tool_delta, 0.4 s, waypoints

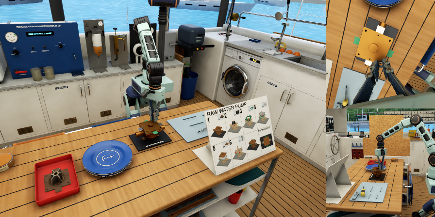R -20 632 989, 0 100 0, -91 0 42, 13. Base. Camera 745, 2 50 87, 100 -5 0

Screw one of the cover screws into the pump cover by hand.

R500500502501500417500 B500500500
